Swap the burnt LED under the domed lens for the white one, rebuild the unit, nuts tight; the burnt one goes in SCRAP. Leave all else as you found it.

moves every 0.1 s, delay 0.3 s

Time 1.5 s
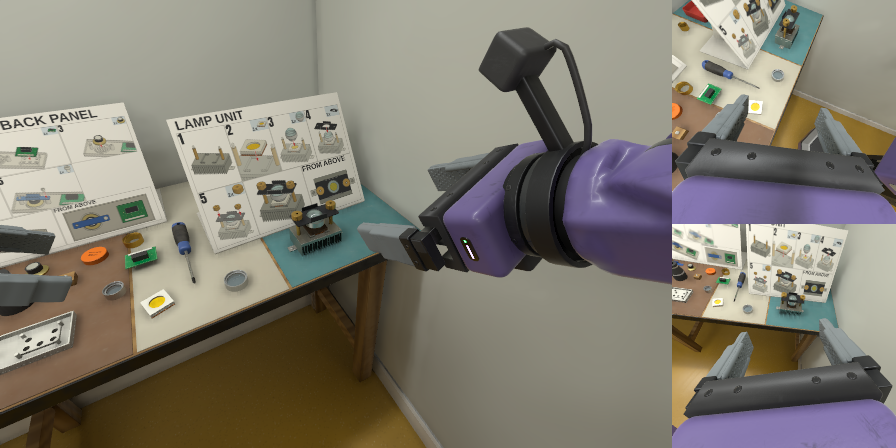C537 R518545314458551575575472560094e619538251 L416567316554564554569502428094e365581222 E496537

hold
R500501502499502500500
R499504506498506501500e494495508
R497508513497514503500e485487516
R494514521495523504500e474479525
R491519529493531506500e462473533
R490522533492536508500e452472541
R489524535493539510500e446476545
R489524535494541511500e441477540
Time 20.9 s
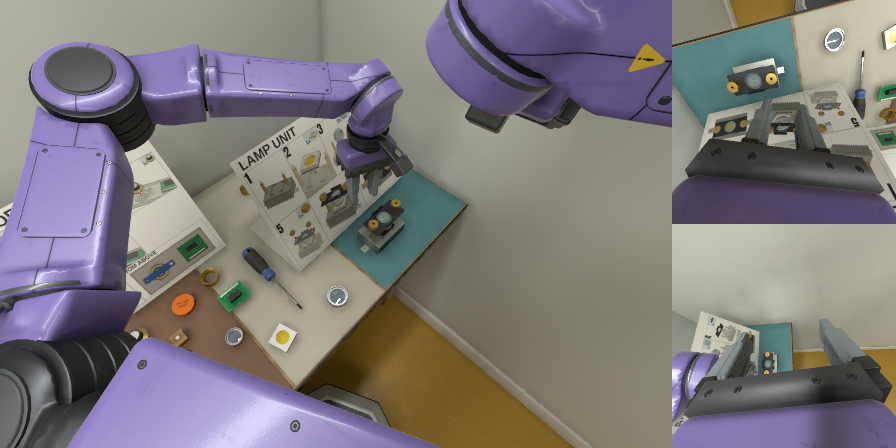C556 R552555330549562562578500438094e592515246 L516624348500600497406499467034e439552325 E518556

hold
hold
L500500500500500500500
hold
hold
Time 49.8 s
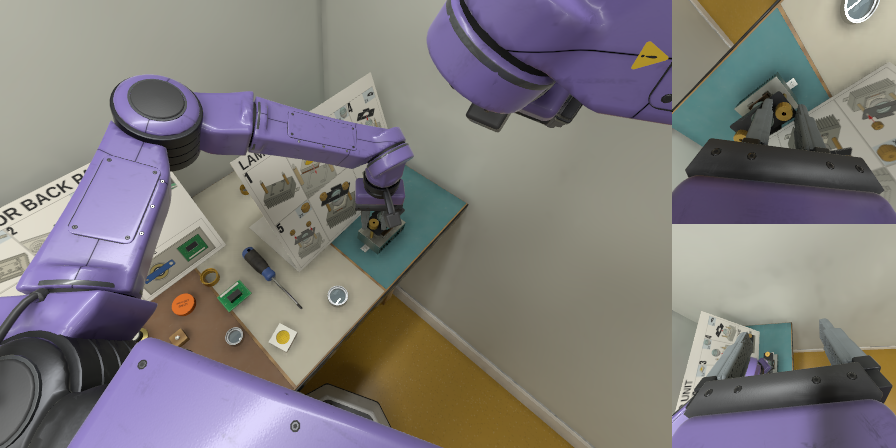C556 R552555330549562562578500438094e592515246 L522647347501600500400501504033e446561327 E518556

L500499500500482501500
L500499500500463501500
L500499500500446501500
L500499500500433500500
L500499500500427500500
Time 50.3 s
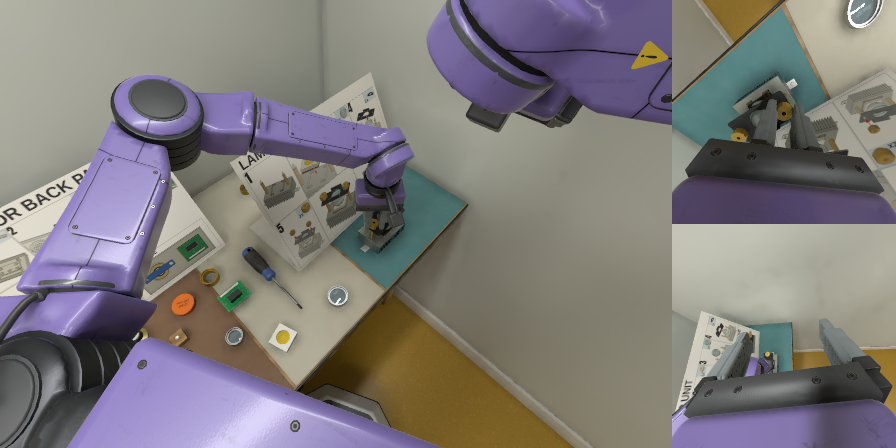C556 R552555330549562562578500438094e592515246 L522647347500600500401500488022e447562327 E518556

L500499500500424500500
L500499500500424500500e497508501
L500499500500423500500
L500499500500423500500
L500499500500423501500
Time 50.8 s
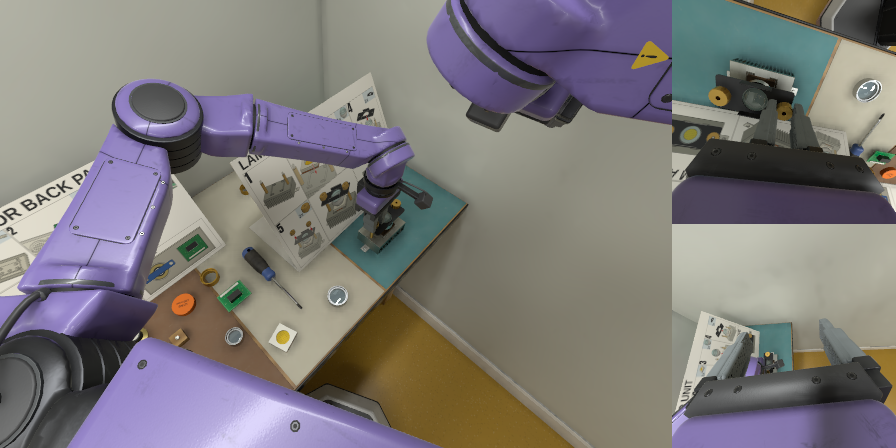C556 R552554330549562562578500438094e592515246 L522647347500600500452500412022e446563328 E518556

L500499500500424501500
L500499500500424501500
L500499500501423500500
L500499500501423500500
L500499499501423500500
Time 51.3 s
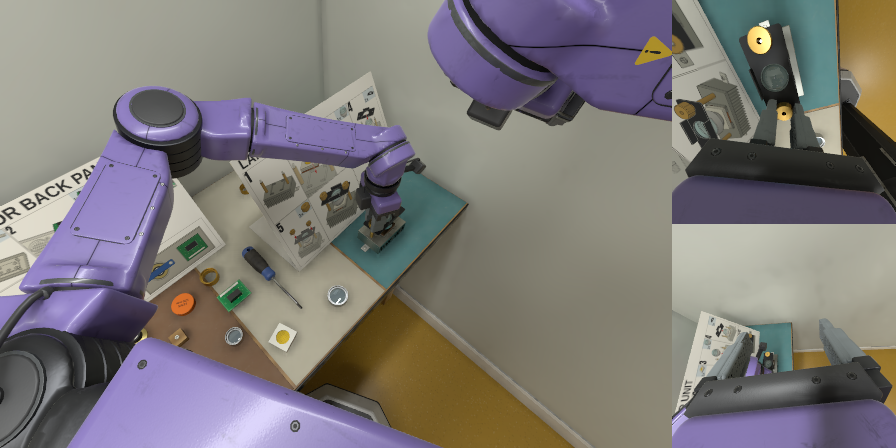C556 R552554330549562562578500438094e592515246 L522646347500600500550500413022e445566328 E518556

L500499499501424500500
L500499499500424500500
L500499499500423500500
L500499499500423500500e498513501
L500498499500423500500
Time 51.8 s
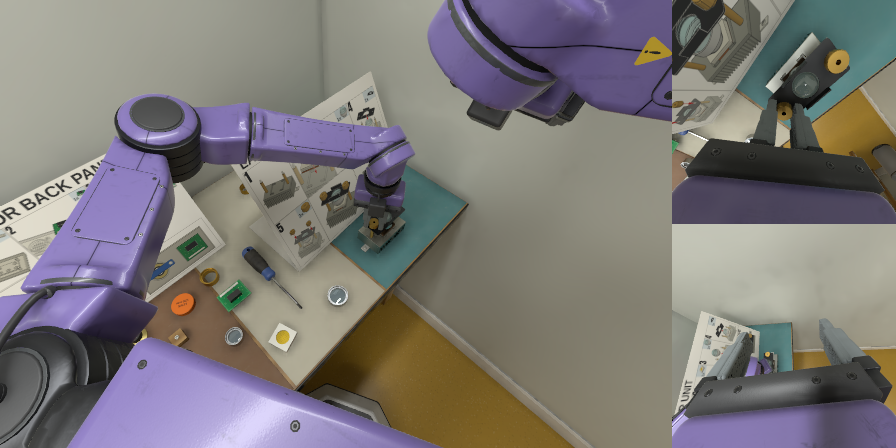C556 R552554330549562562578500438094e592515245 L522646347500600500600500499022e444569328 E518556

L500497499500424500500
L500496499500423500500
L500496499500423500500
L500495500500423500500
L500497499500427500500
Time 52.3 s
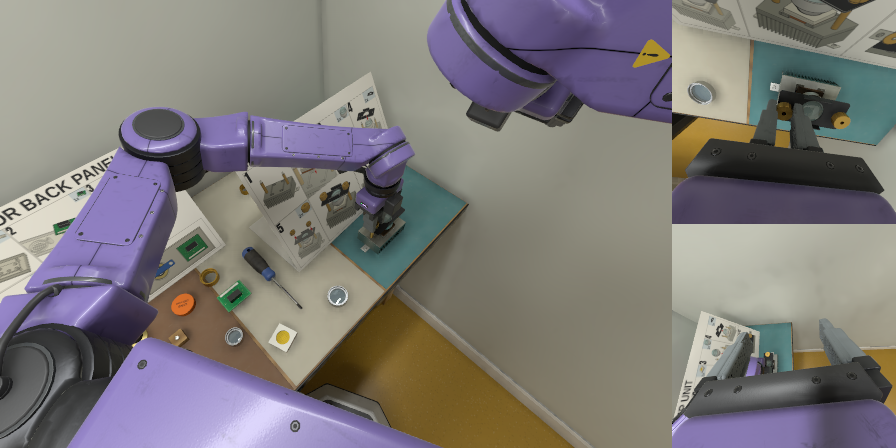C556 R552554330549562562578500438094e592515245 L522647347500600500552500585022e442573328 E518556

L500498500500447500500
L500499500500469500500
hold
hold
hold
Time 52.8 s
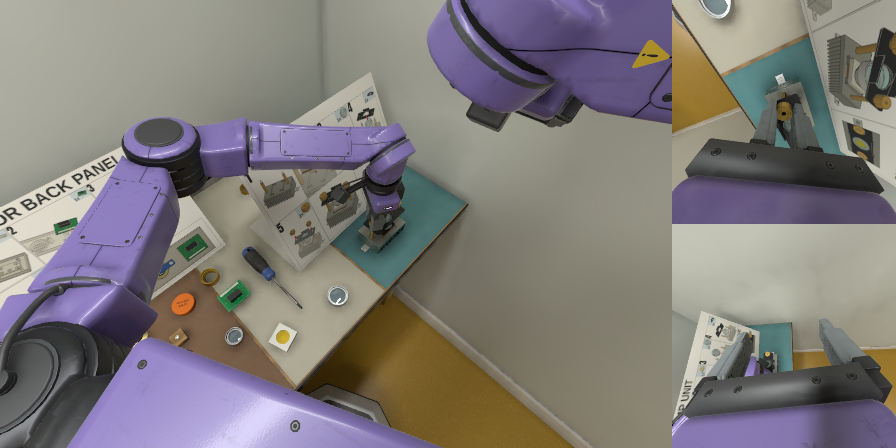C556 R552554330549562562578500438094e592515246 L522645347500600500471500596022e442576328 E518556

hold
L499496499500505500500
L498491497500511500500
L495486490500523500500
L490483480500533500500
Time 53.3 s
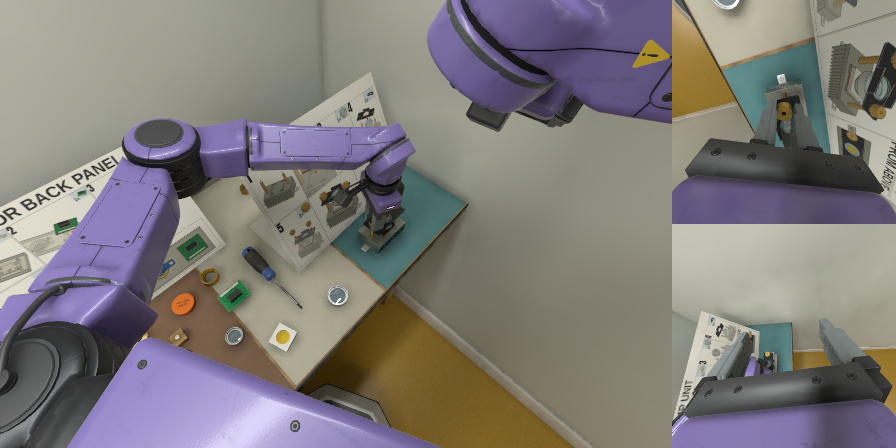C556 R552554330549562562578500438094e592515246 L522645347500600500468500595022e442577328 E518556

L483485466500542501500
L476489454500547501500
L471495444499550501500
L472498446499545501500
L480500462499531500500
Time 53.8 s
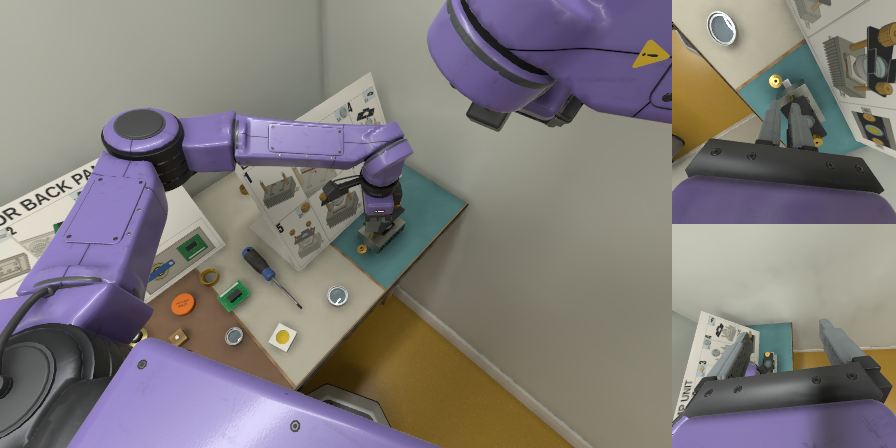C556 R552554330549562562578500438094e592515246 L518640339500600501510499599013e436571328 E518556

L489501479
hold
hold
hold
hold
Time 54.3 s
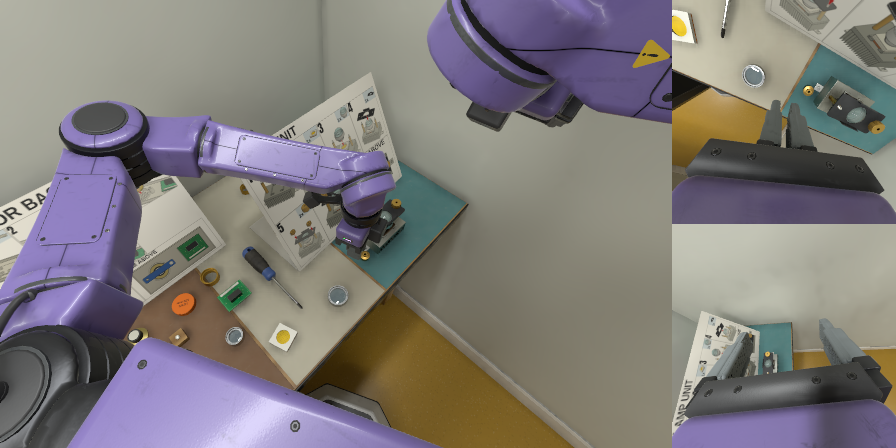C556 R552554330549562562578500438094e592515246 L511639325500600500548500588013e428569327 E518556

L500500500500501500519
L499500500502505502500
L499501501504511506500
L498501502508522511500
L497502503513533515500
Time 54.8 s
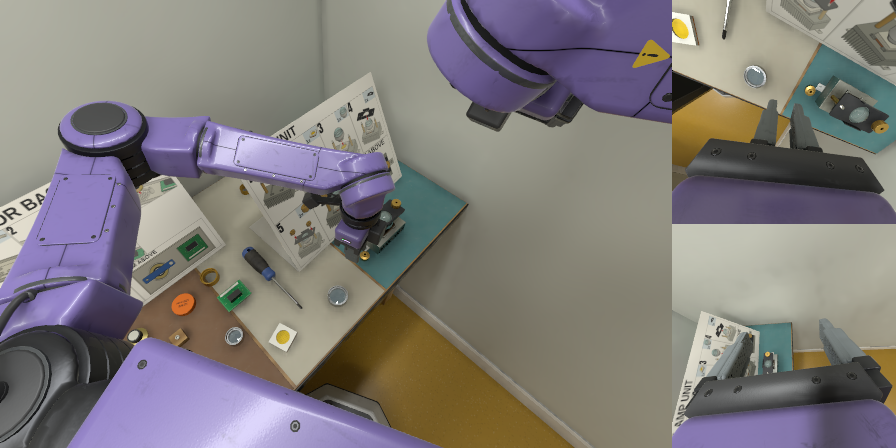C556 R552554330549562562578500438094e592515246 L510639325500600500550500587032e428569327 E518556

L497502504518541518500
L498502506522546518500
L499501508525547516500
L501500508527548513500
L503499507528549509500
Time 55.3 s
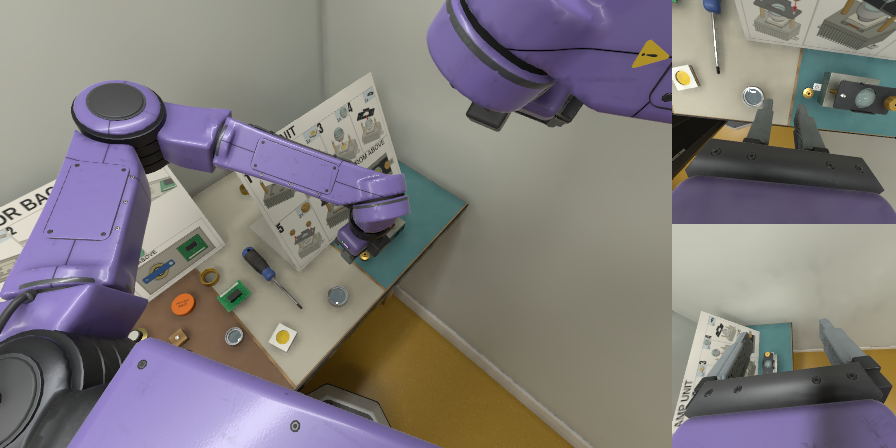C556 R552554330549562562578500438094e592515246 L509640326486597521581499559032e438560327 E518556

L505499506529549505500
L507499505529548501500
L508501503528547498500
L509507501525542496500
L508515500520535494500
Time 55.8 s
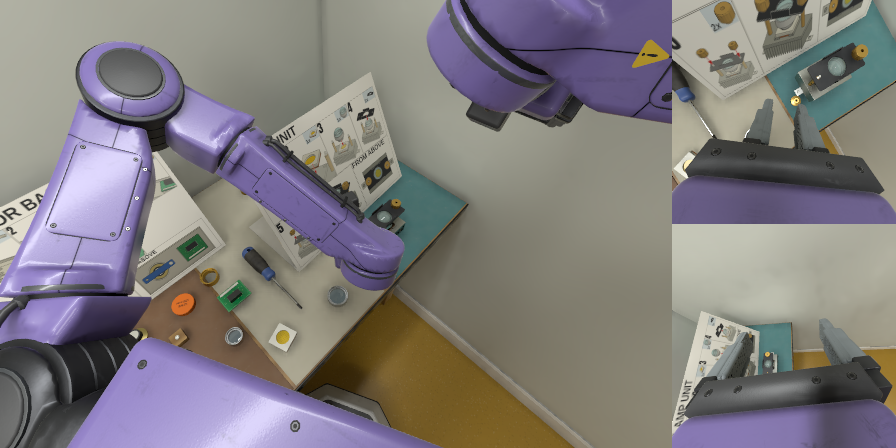C556 R552554330549562562578500438094e592515246 L511640329503579561600499496032e446550325 E518556

L507527501513525495500
L506538502508515496500
L504542502504508498500
L503539502e517530506
L502530502e515521503
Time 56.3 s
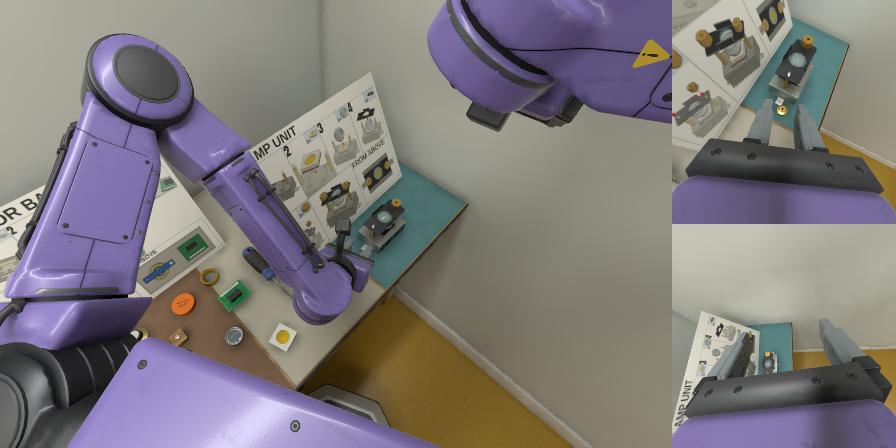C556 R552554330549562562578500438094e592515246 L514647330537560571589500453032e448552325 E518556

L501520501e509515502
L500511500e505508501
L500505500
L500502500
L500501500
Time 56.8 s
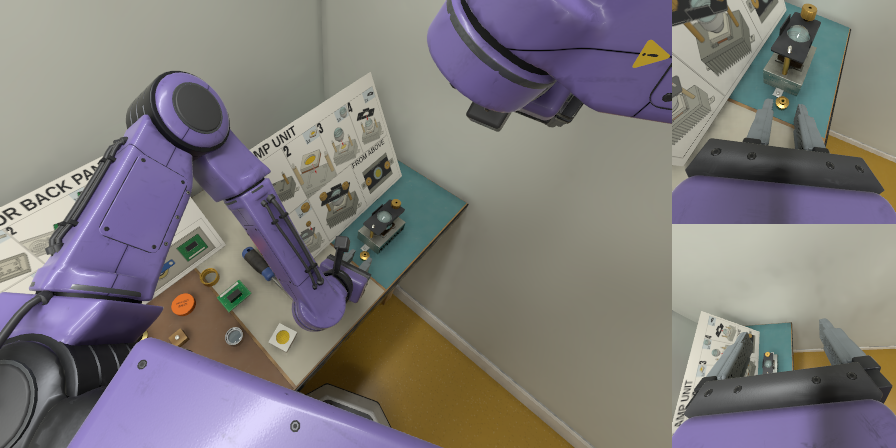C556 R552554330549562562578500438094e592515246 L514659331540559570587500451032e453560326 E518556

hold
hold
L502504505
L505508510
L508512516500500499500
L510514518
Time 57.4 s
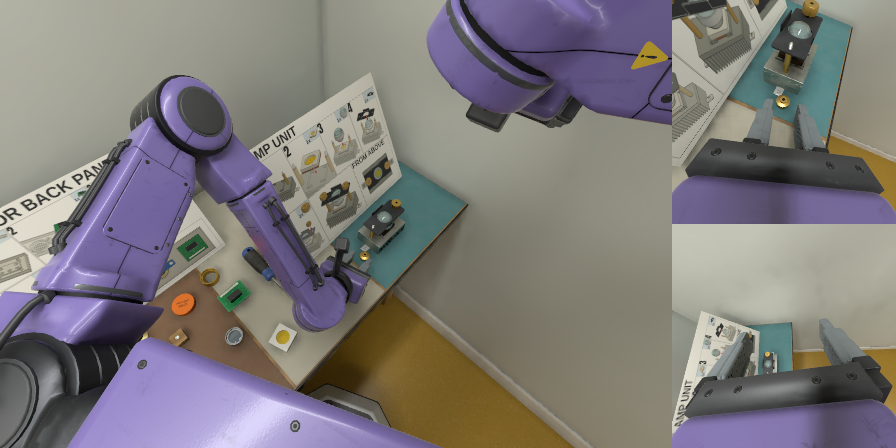C556 R552555330549562562578500438094e592515246 L515660331540559570587500451032e454561327 E518556

L509513517
L508511514
L505508510
L503506507
L502503504
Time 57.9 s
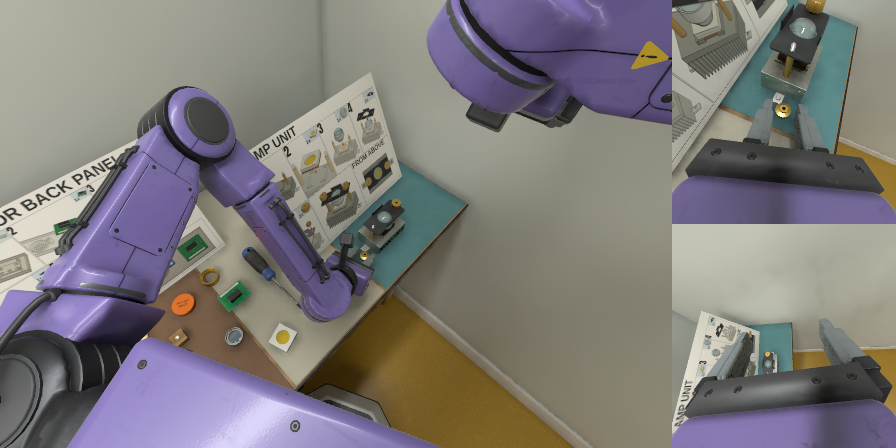C556 R552555330549562562578500438094e592515246 L518664337540559570587500451032e454565327 E518556

L501502502500500500481
hold
hold
hold
L500499500
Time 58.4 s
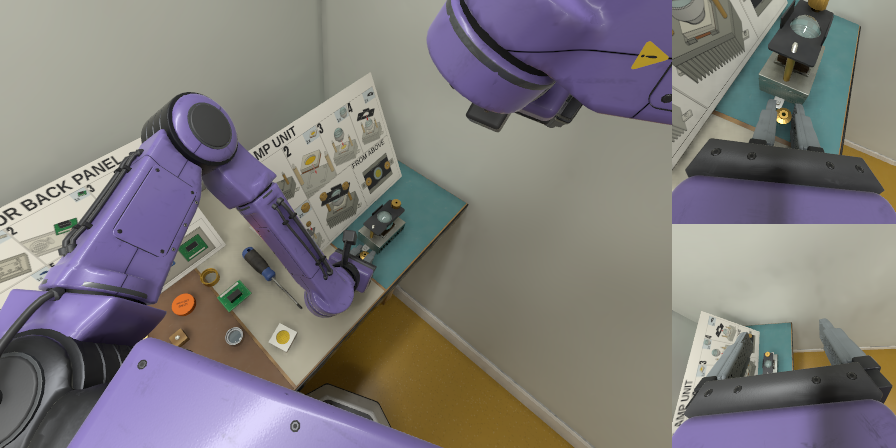C556 R552555330549562562578500438094e592515246 L519666339540559570587500451023e454567327 E518556

L500495500
L500489500
L499478499498498501500
L497467496495496503500
L493456491490491505500
L489450485483485508500
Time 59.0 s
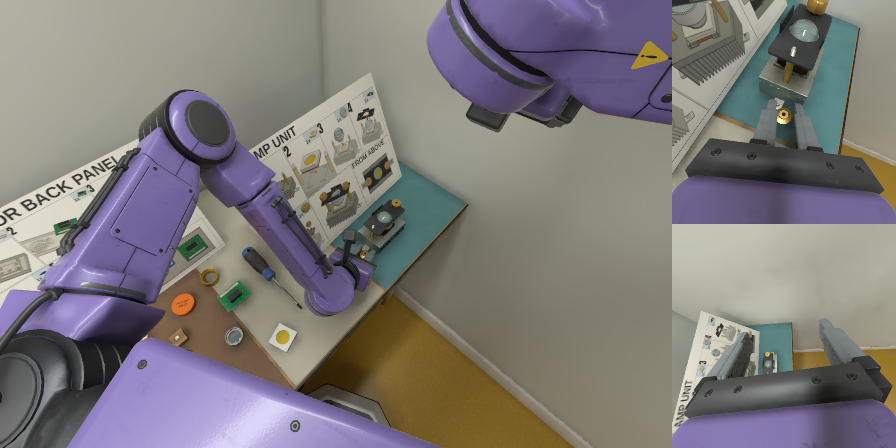C556 R552555330549562562578500438094e592515246 L519663339540559570587500451022e453564327 E518556

L484447477474478510500
L481448470467473511500
L480453463460470509500
L481461459456468506500
L481474457454467502500
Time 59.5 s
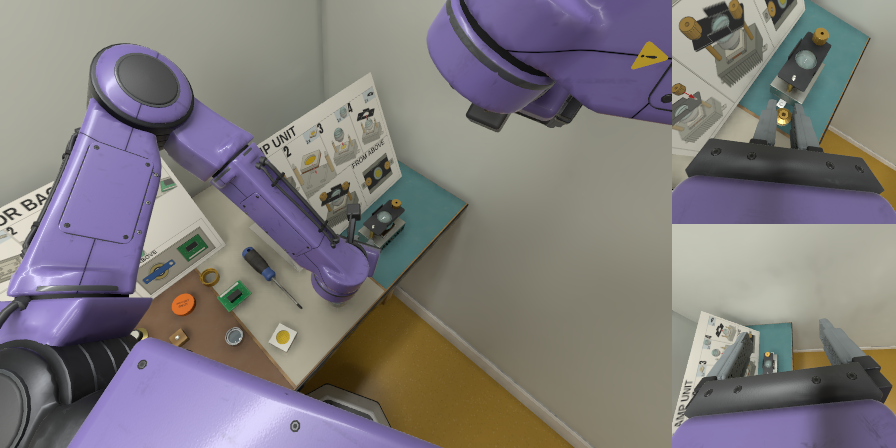C556 R552555330549562562578500438094e592515246 L514645334519578560596500471022e443549324 E518556

L481486456453466498500
L480502456454465494500
L480516457455465491500
L478530458457465487500
L477540460460465484500
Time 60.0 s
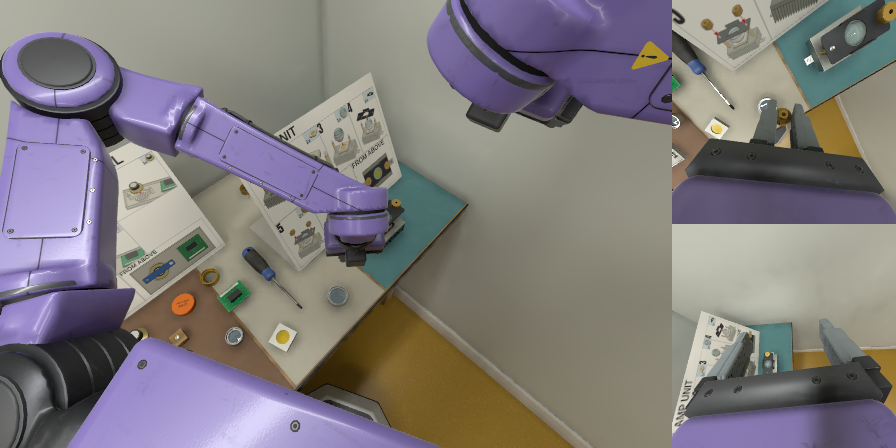C556 R552555330549562562578500438094e592515246 L506636318500600510599498516022e428551323 E518556

L476547463465466482500
L478550467471469482500
L482550474479475485500
L486549481485481489500
L491542489491488493500
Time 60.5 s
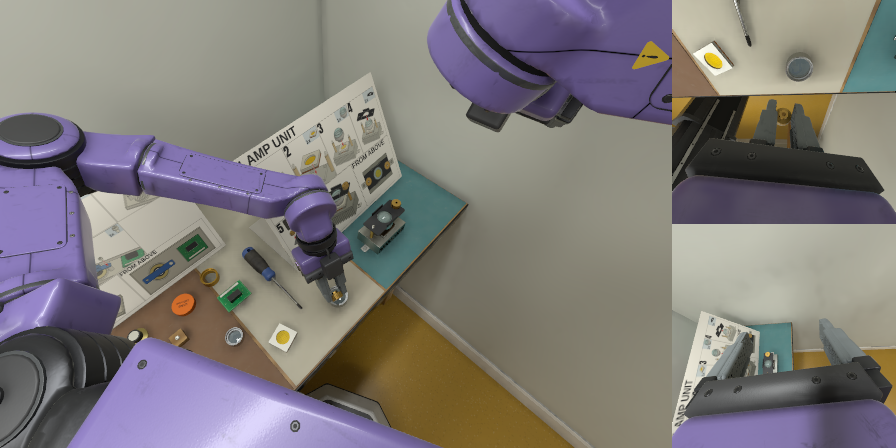C556 R552555330549562562578500438094e592515246 L498650303526590464581499558022e405572317 E518556

L495533495
L498522497
L499513499
hold
hold
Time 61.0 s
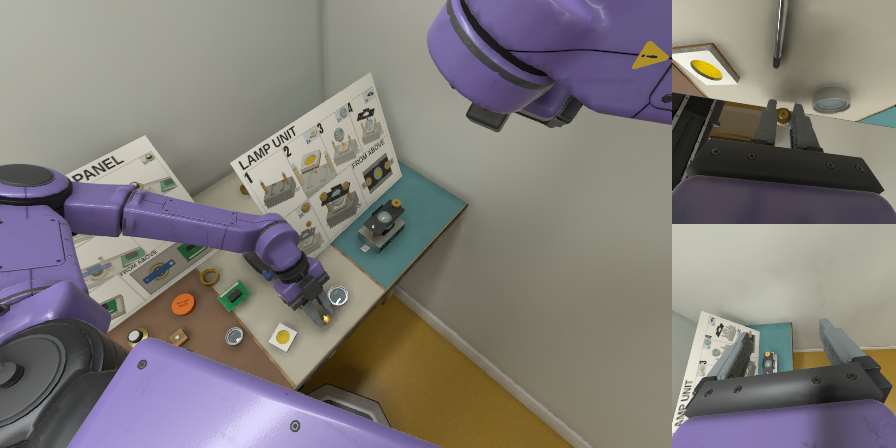C556 R552555330549562562578500438094e592515246 L494665298542581458570500571022e398582312 E518556

hold
hold
L500500500500500500510
L500500500500500500509
hold
hold
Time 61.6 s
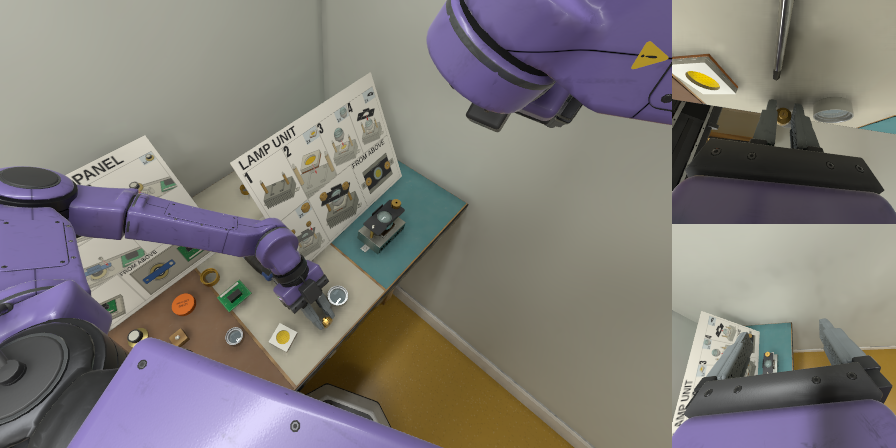C556 R552555330549562562578500438094e592515246 L494667298542581459570500571033e398582312 E518556

L500498501
L499494502
L497487504
L494479505
L493470506503501503500
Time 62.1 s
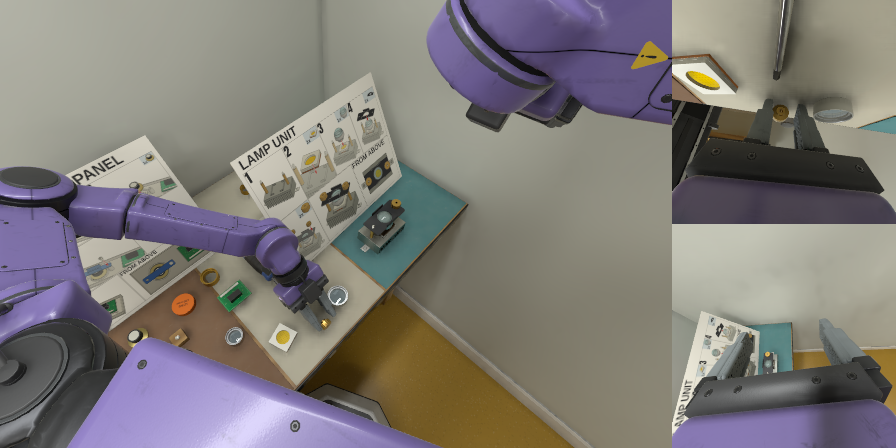C556 R552555330549562562578500438094e592515246 L494666298542581459570500571031e398582312 E518556

L494462505507501507500
L498461502514502515500
L502465499522501523500
L505477496527500528500
L505491497529499529500
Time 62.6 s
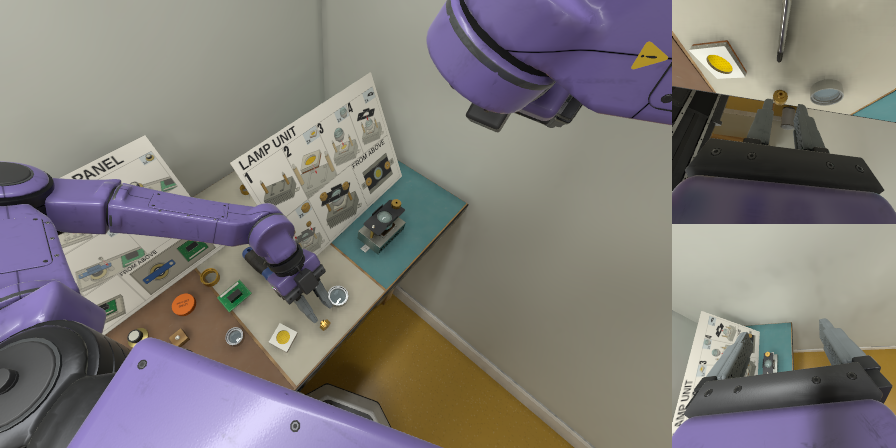C556 R552555330549562562578500438094e592515246 L492655300537585463571500571031e395576310 E518556

L504503498526498525500
L502510499519498517500
L501511500512499510500
hold
L499505500
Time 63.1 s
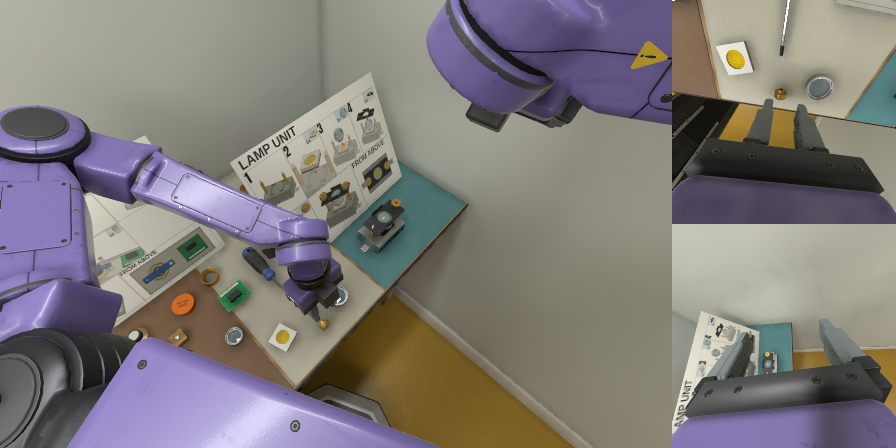C556 R552555330549562562578500438094e592515246 L493651299504600495570501571031e415565323 E518556

hold
hold
hold
hold
hold
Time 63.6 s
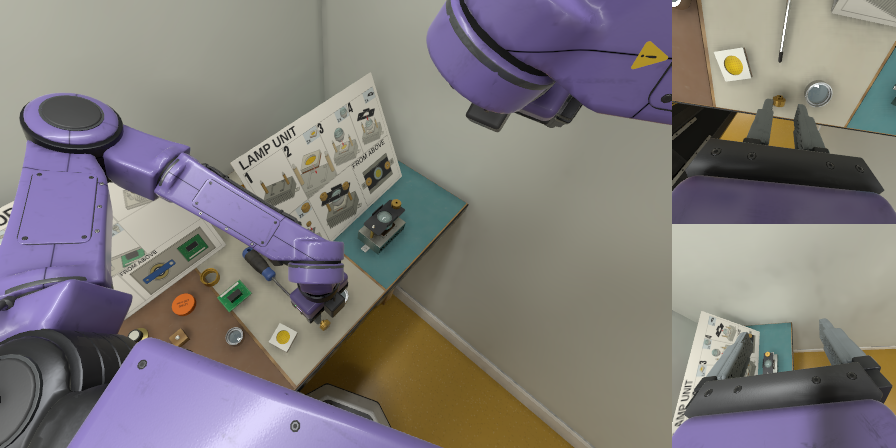C556 R552555330549562562578500438094e592515246 L493653299500600500570500571031e420565324 E518556

L497495504503501503500
L493489509507502508500
L487479517515504515500
L484472523523505522500
L488470520529505527500
L496473511531504529500
L509480495530501528500
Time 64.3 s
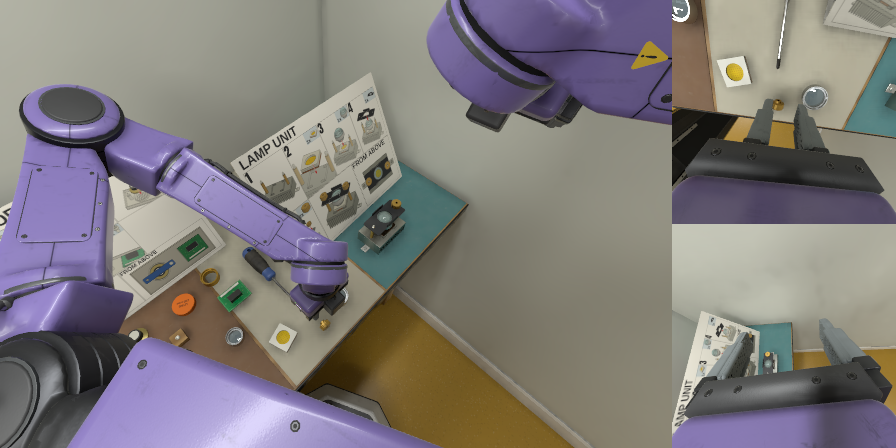C556 R552555330549562562578500438094e592515246 L491650302491599509572500569031e427558325 E518556

L521488478528498526500
L529495465524495522500
L531501457519493518500
L527509460514493514500
L520519468510495510500e556537474
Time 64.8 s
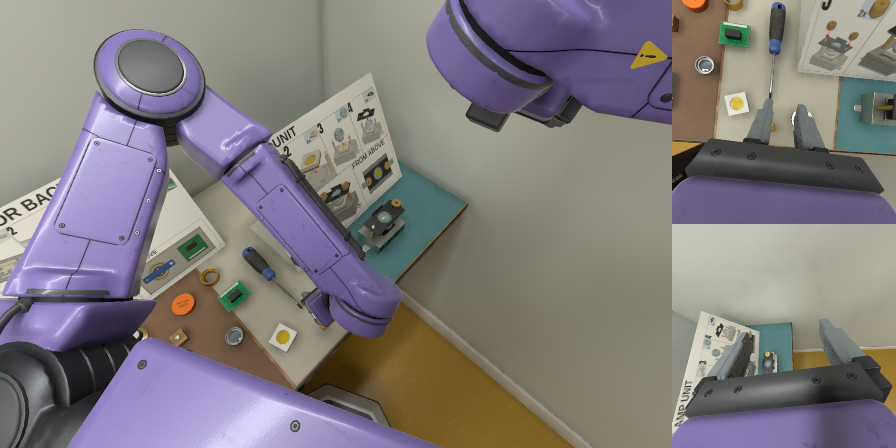C556 R552555330549562562578500438094e592515246 L492642303459579545574500568031e467548319 E518556

L511530480506497506500e533544487
L504538491503498503500e515550499
L500539498e504549504
L498534500e498542506
L498525501e496531506
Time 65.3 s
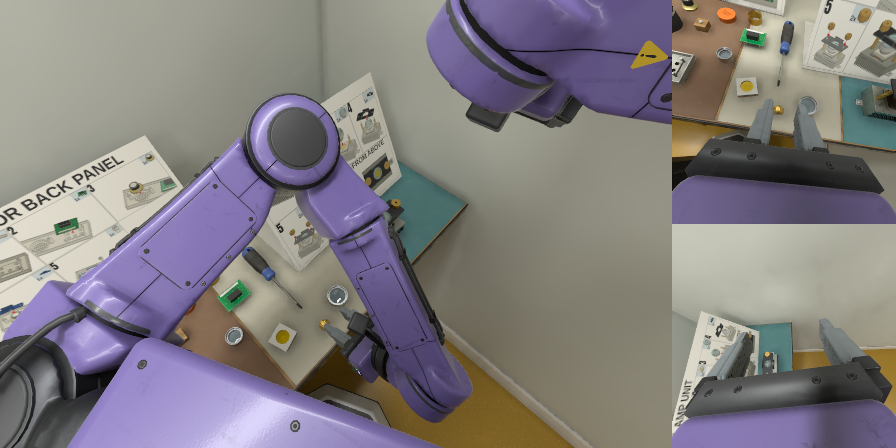C556 R552554330549562562578500438094e592515246 L501647290443562553568500573031e490562310 E518556

L498516500e495521504
Le496512503
L500504500
hold
hold
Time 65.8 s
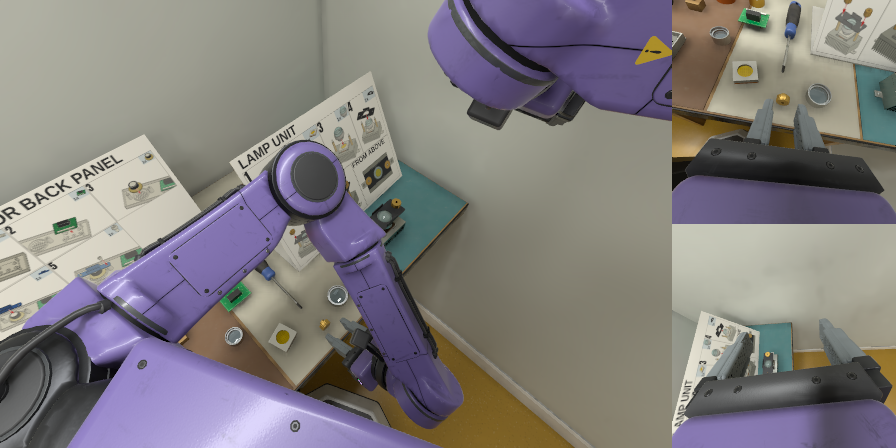C556 R552554330549562562578500438094e592514246 L500658290442562553568500574031e489574312 E518556

hold
hold
L496504503
L492508506
L487513510501501500500
L485515512
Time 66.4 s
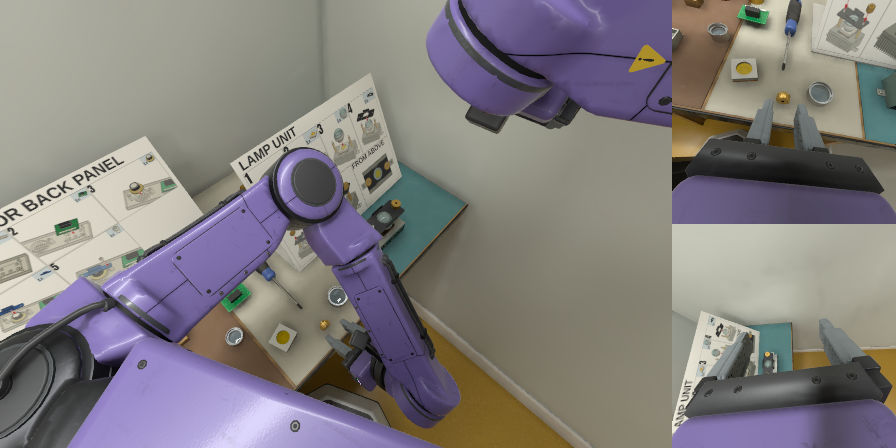C556 R552555330549562562578500438094e592515246 L500660290442562553568500573031e488575312 E518556

L486514512
L488512510
L491508508
L494505505
L497503503
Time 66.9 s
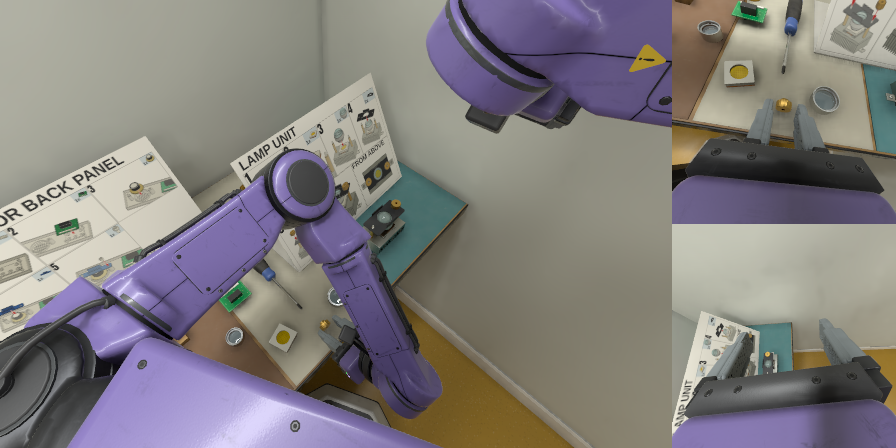C556 R552555330549562562578500438094e592515246 L495665294443561554569500573031e485578314 E518556

L499502502500500500481
hold
hold
L500500500
hold
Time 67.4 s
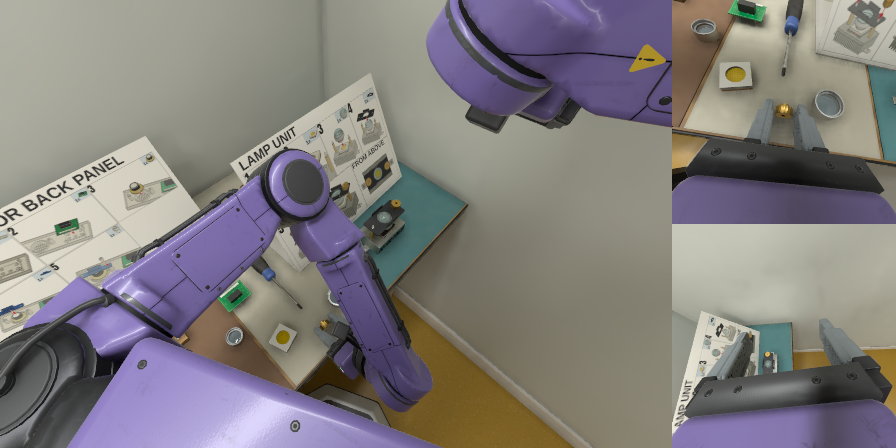C556 R552555330549562562578500438094e592515246 L494666296443561554569499573023e484579315 E518556

L500495500
L500489500499500500500
L501478500497500498500
L502469501495500495500
L506461502488501488500
L509458503481502480500
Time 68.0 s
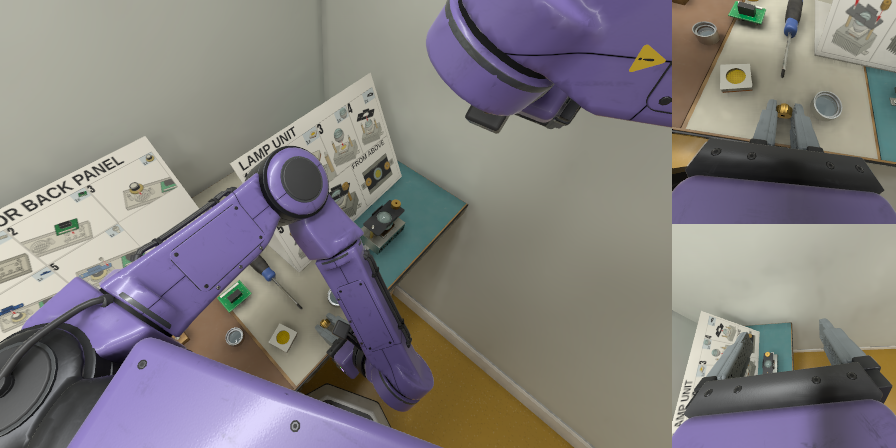C556 R552555330549562562578500438094e592515246 L494664296443562554569500573022e483576316 E518556

L512459504473502472500
L514462506467502465500
L512472506464501461500
L508483506462500459500
L502500504461499458500
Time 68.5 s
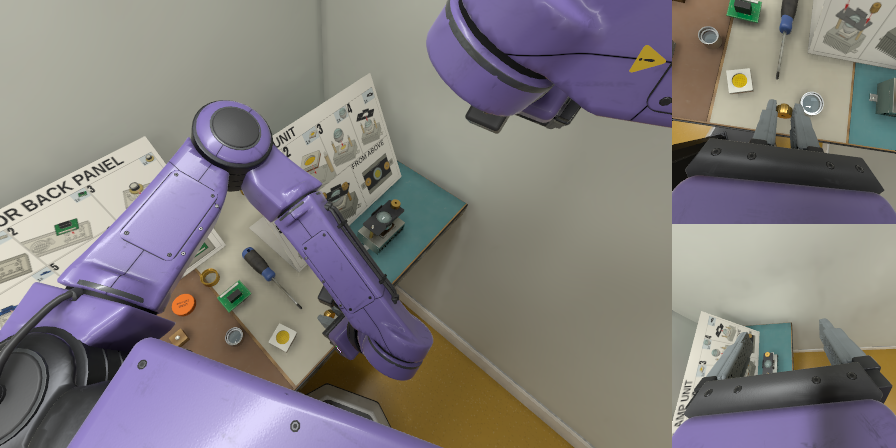C556 R552555330549562562578500438094e592515246 L497649297464587534570501571022e457568327 E518556

L496514502461498458500
L491529500462499460500
L488538498465499463500
L488543498472499469500
L490544499480498477500
